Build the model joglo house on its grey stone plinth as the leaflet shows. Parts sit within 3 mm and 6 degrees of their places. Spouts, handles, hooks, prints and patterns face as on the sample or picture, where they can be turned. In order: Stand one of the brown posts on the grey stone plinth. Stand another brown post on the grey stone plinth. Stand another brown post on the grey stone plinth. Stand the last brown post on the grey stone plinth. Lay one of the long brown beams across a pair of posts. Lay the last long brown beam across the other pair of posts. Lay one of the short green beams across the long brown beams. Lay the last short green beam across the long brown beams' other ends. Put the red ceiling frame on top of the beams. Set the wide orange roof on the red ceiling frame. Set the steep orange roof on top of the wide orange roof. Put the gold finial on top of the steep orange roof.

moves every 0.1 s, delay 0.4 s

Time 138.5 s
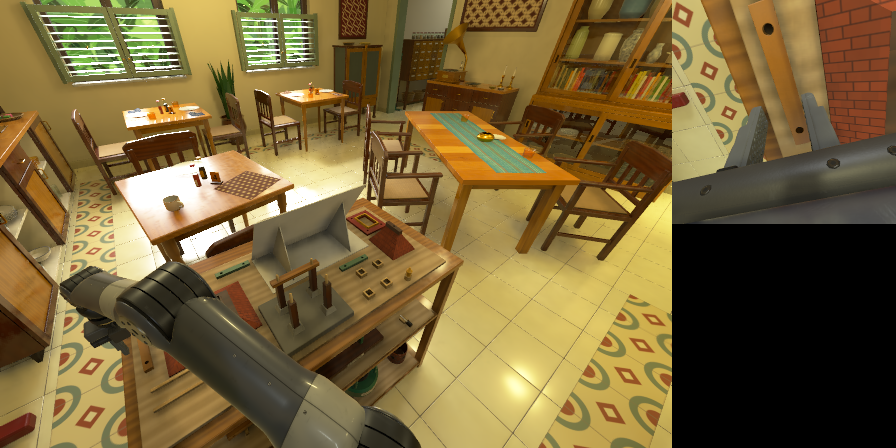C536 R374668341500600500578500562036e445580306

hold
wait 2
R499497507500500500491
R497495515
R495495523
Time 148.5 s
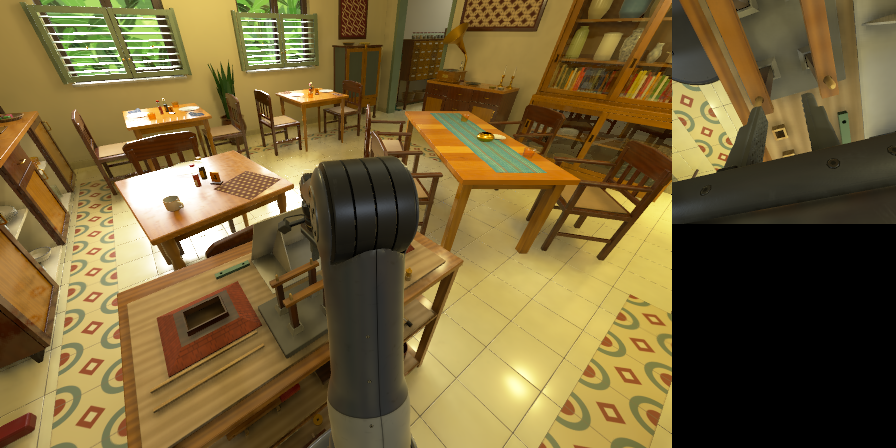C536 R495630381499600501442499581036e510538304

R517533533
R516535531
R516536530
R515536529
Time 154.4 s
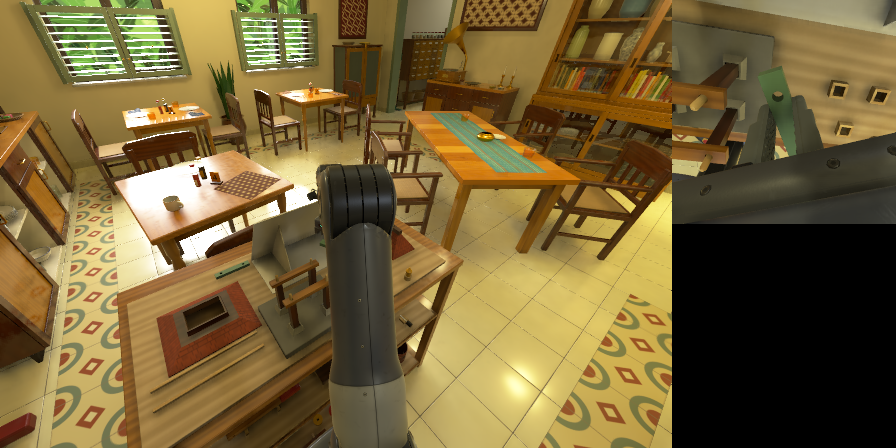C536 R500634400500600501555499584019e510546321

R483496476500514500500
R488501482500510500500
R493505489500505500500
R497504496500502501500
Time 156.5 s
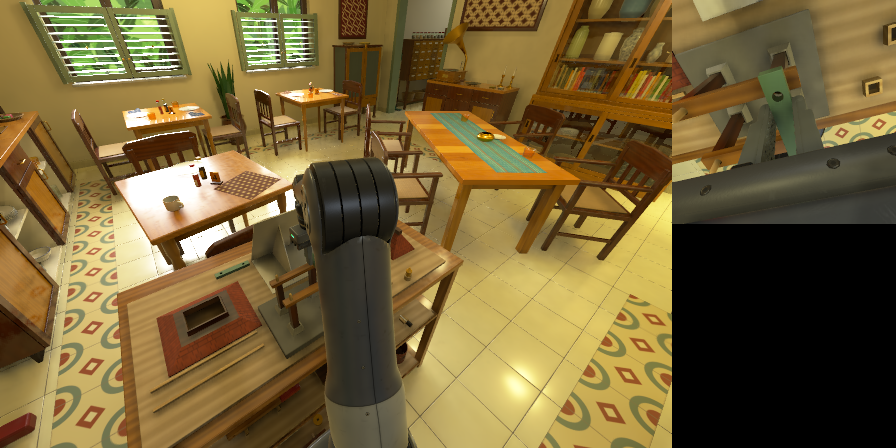C536 R489634385500600501581500558019e507540309

R500508499
R501505499
hold
hold
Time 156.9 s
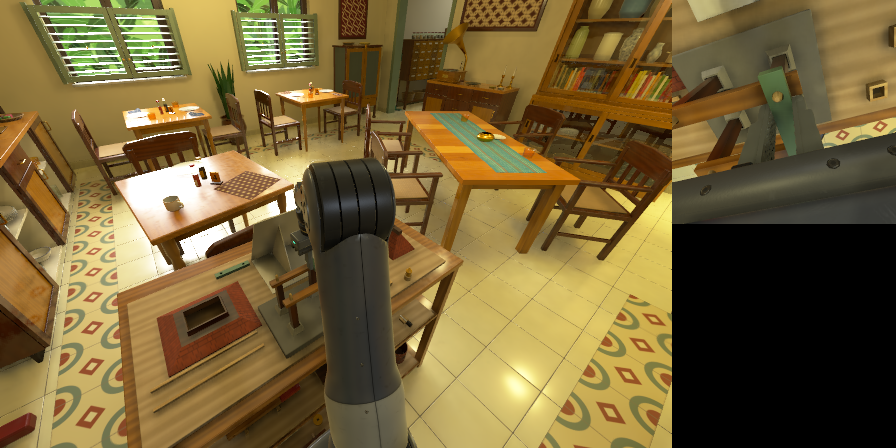C536 R489639385500600501581500558019e507541311

R501502499499501499514
R501500499
R500499499
hold
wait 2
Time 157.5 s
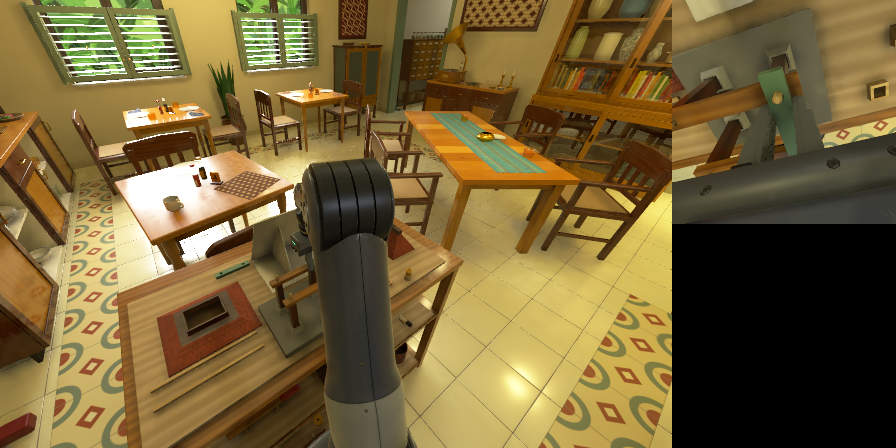C536 R489639385500600501582499558024e507541312

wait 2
R501493500500500500518
R499485499501501500500
R489476499502504501500
R477471499502507501500
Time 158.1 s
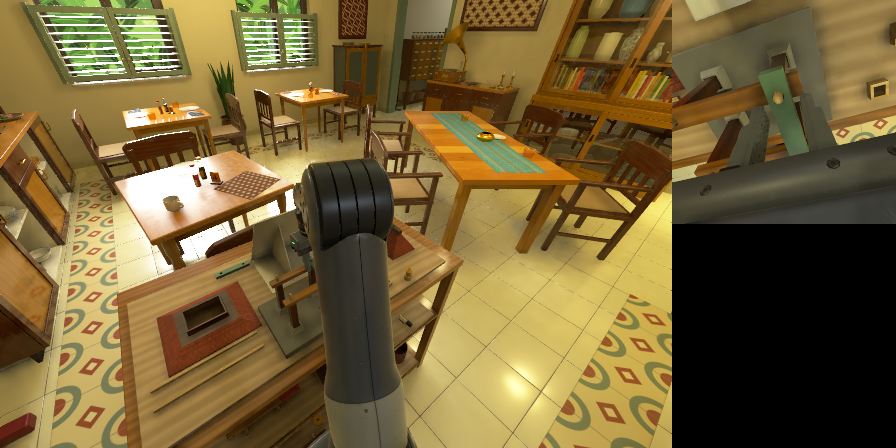C536 R489639385500600500582499558033e507541312

R464474499503509500500
R454481499504511500500
R449487499505513500500
R447492500506514501500
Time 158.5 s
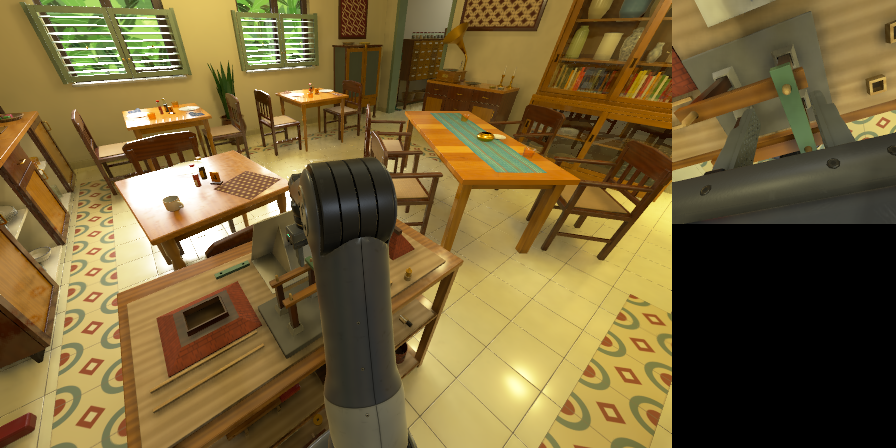C536 R485631384500600502584499554051e507540309

R447498503506515501500
R448502506506516501500
R449508510506516501500
R451513513506516501500
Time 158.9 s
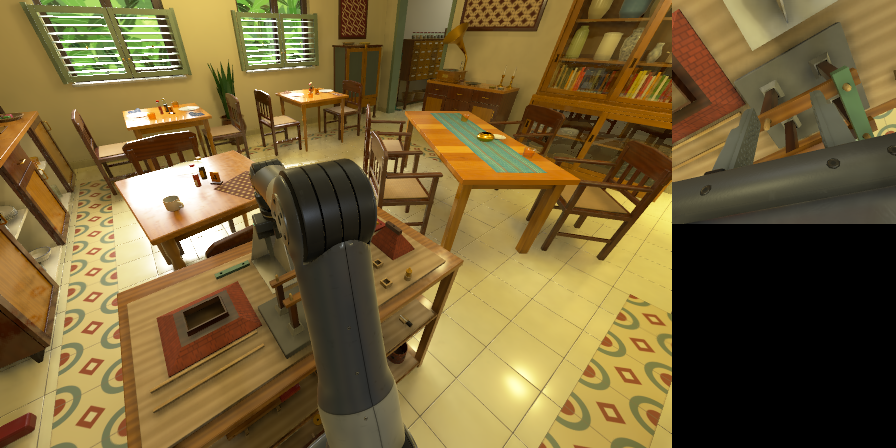C536 R465623384501600509592496538051e501540306

R454518517507516501500
R457522519507517501500
R460526521507516501500
R463529523506515501500
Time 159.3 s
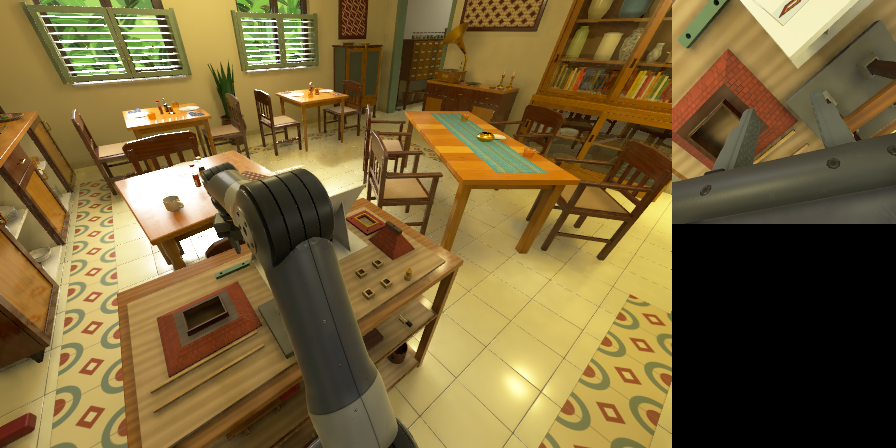C536 R439626389504598519599494511051e486548313

R467532524506515502500
R472536525506514502500
R477540524506513501500
R483542523505512501500
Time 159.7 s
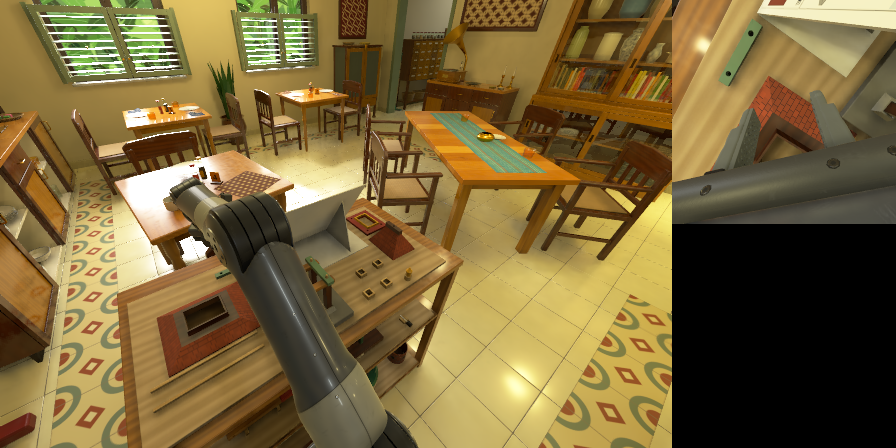C536 R422636397508596526599495489051e475558319

R491540521505510501500
R499535517504508500500
R502524511
R503513506501501501500
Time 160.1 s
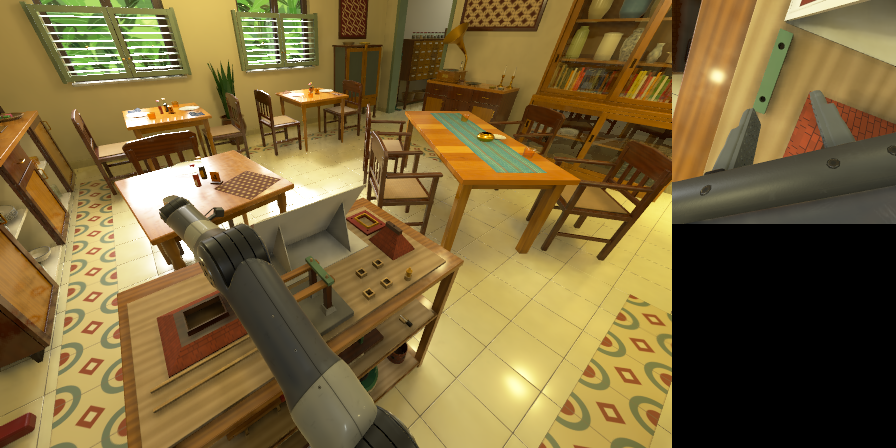C536 R410653408513594531595498468051e462579329

R502504502
R502501500500500500500
R501499500
hold
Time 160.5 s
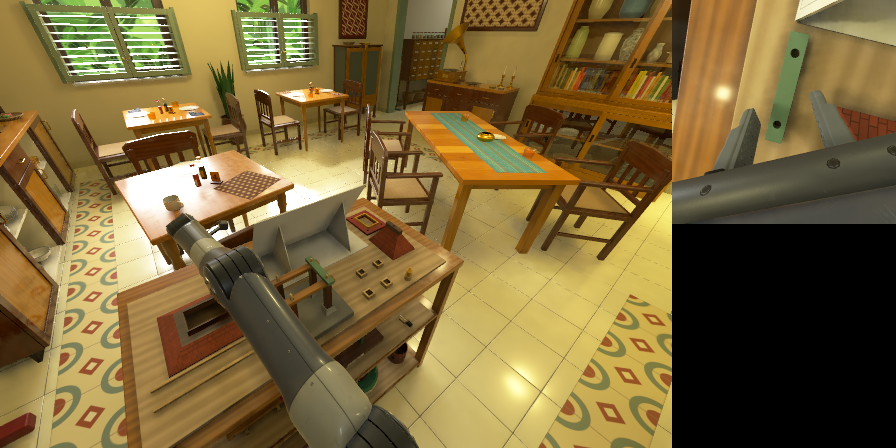C536 R409667414516593534591500458051e457596334

hold
hold
hold
hold
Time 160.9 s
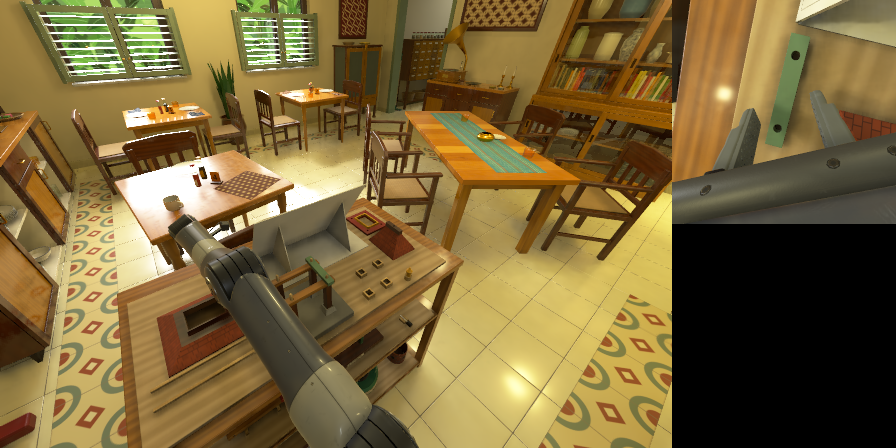C536 R409667415516593534591500458051e457596334

hold
R502499499
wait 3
R502503501
R504508503
R506514505
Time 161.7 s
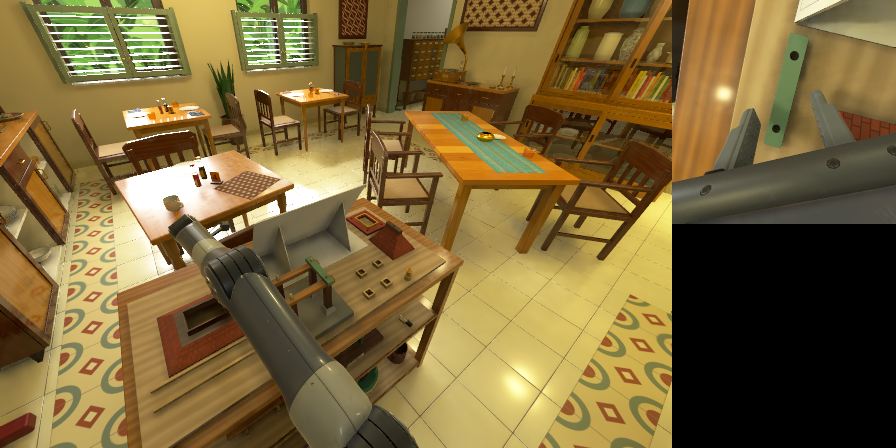C536 R409667414516593534591500458051e457596334

R506516506
R504513505
R502509503
R502504501
hold
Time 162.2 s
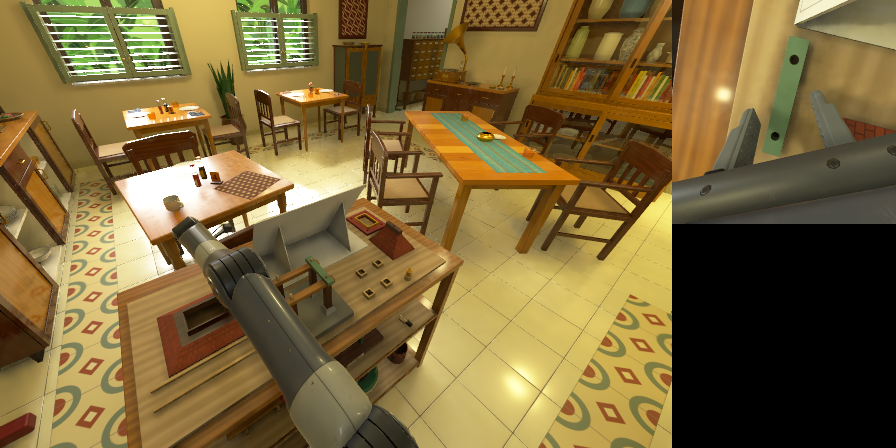C536 R411671416516593534591500458051e458598335

hold
hold
R501499500500500500460
R501499500500500500460
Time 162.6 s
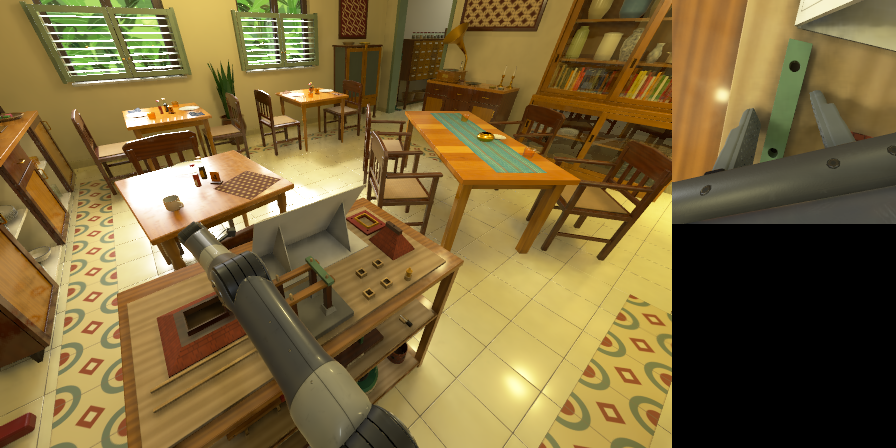C536 R412676417516593534591500458051e458601337

R501500499500500500460
R501500499500500500462
hold
R501499500
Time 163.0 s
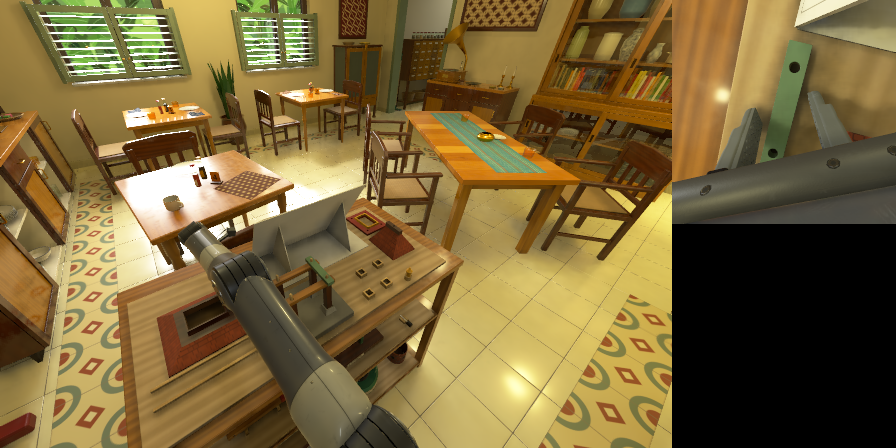C536 R412675418516593534591500458043e458601337

hold
hold
R501492499500499501500
R502484497500498501500
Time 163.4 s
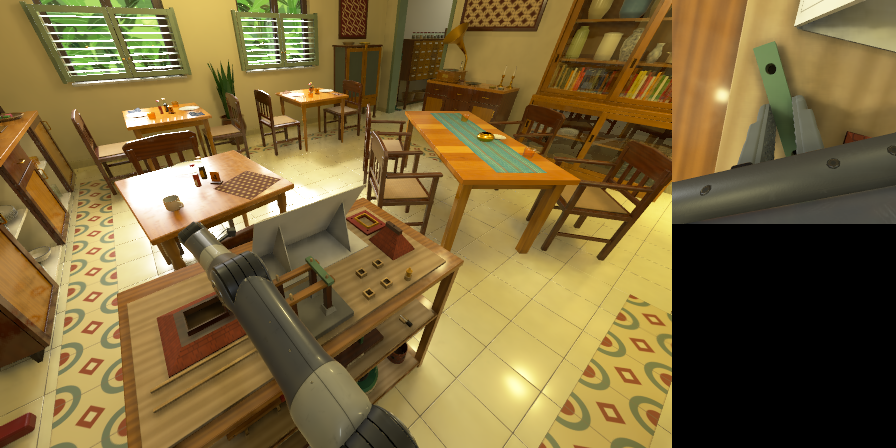C536 R412676418516593534591499458019e458601337

R507474490500495500500
R512467482500492500500
R516461475500489500500
R519462470500486500500
R520464468500485500500
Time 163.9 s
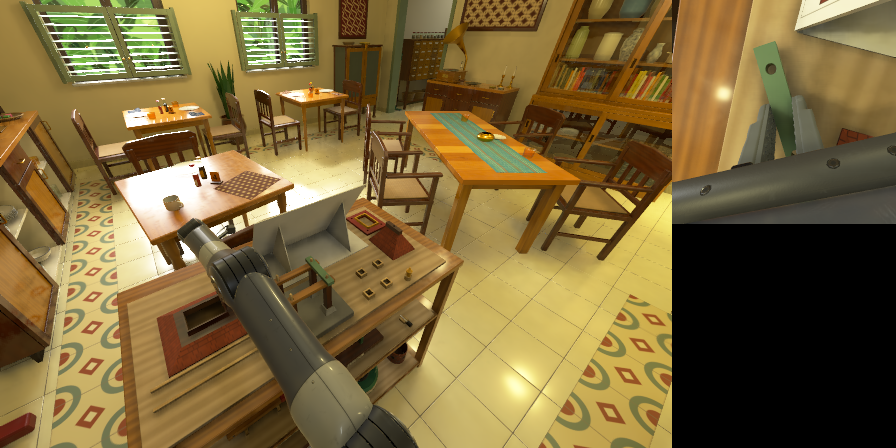C536 R412671417515593534592500461019e458598336

R520464466499484500500
R521466467499483499500
R523468468500482499500
R526470469500482500500
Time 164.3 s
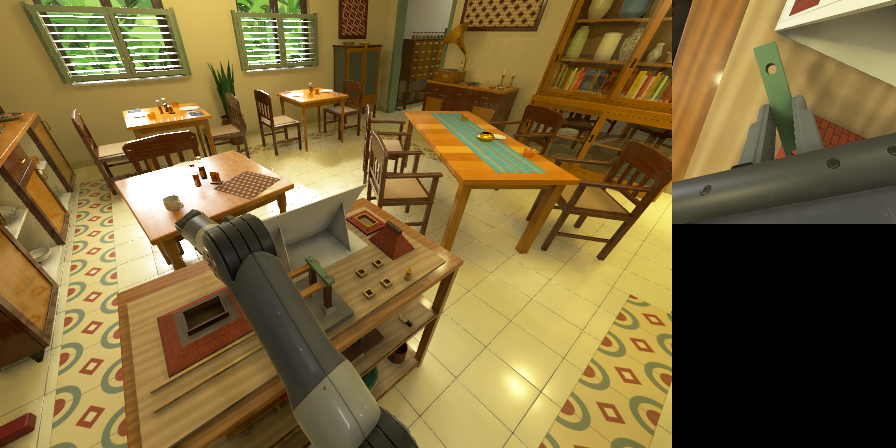C536 R419655406508592537598500478019e466573327

R529472469499482500500
R532476470499483500500
R535479471499483500500
R540483473500483500500
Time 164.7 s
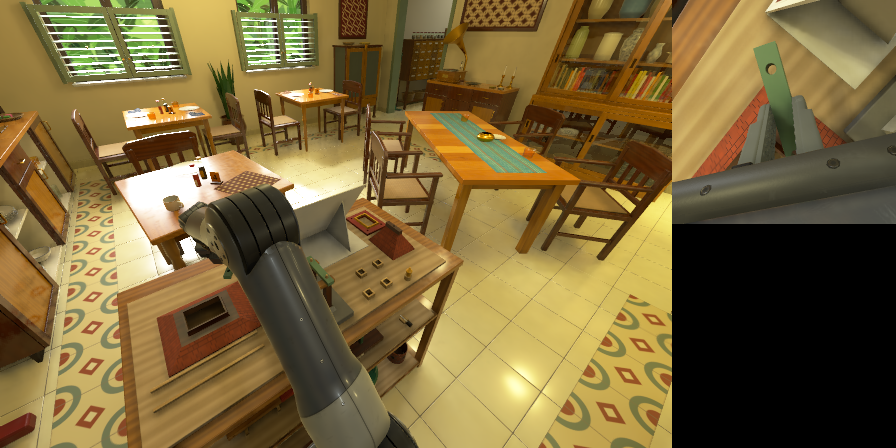C536 R428641391498592538600500505019e478552314

R543488475500483500500
R545492477500484500500
R545496479500486499500
R542500481499489499500
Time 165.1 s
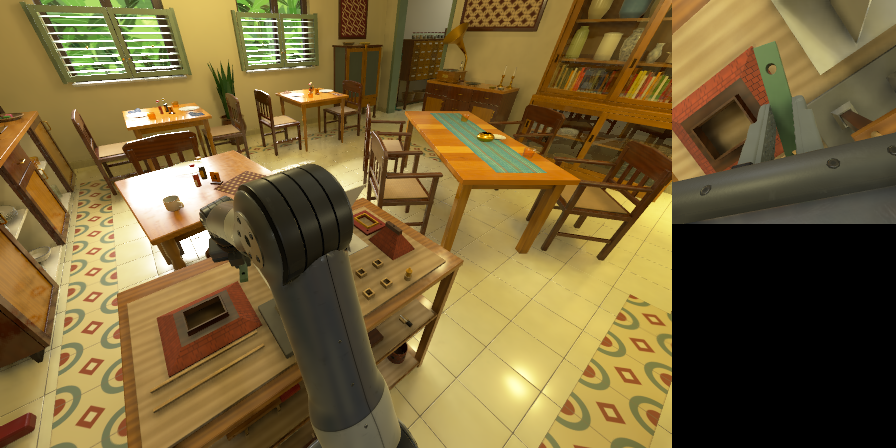C536 R442631378488593536595500532019e494539300

R535503484499491500500
R522505490500494500500
R511507495
R504505499
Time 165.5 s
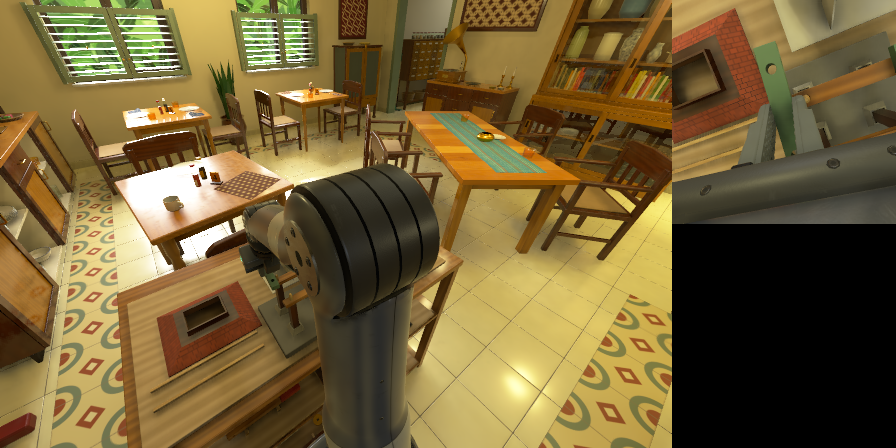C536 R462628368480592533585500552019e508533286

hold
hold
hold
hold
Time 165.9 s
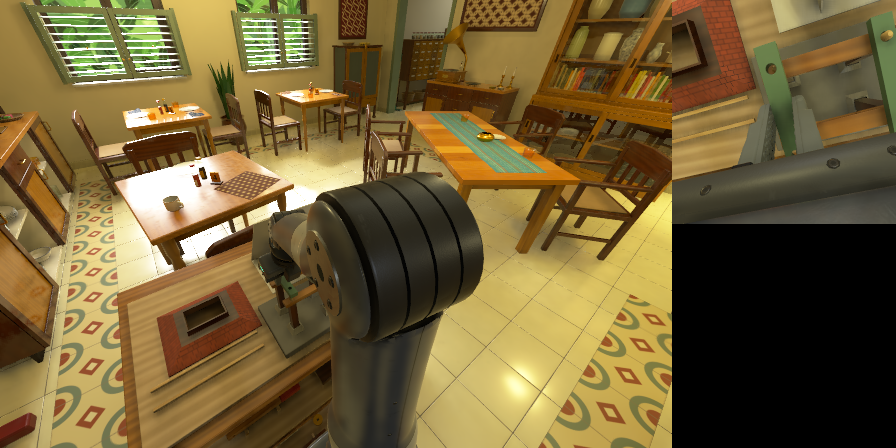C536 R470630364478593531581500558019e512532281

hold
R500500500
hold
R500500500
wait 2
R499503501
R498507502
R499509501
R500509500
R501511500
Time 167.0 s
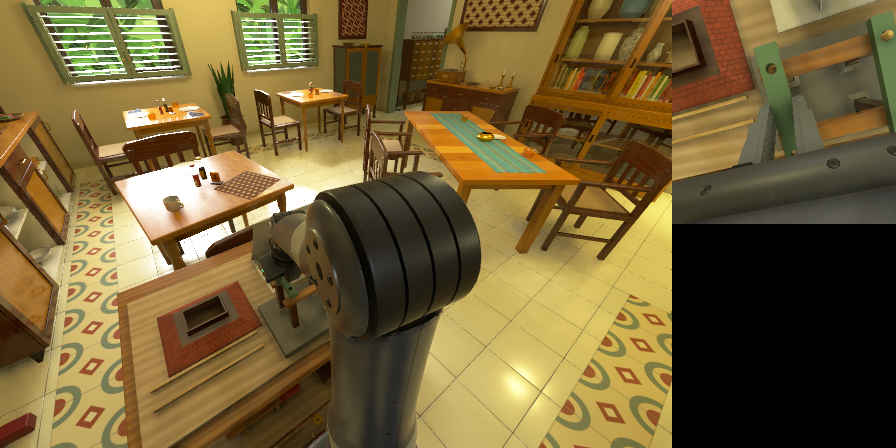C536 R470631364478593531581500558019e512532281

R501513499
R501515500
R500513500
R500509500
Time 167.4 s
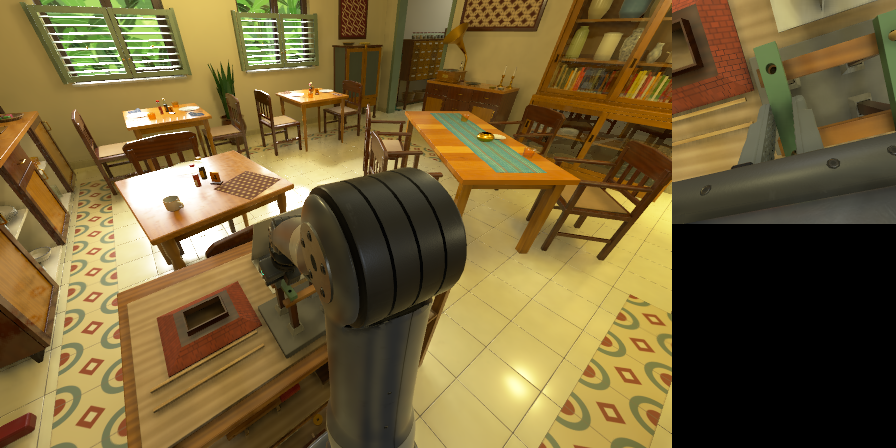C536 R469634365478593531581500558019e511532283

hold
hold
R501503499499500500514
R501500499
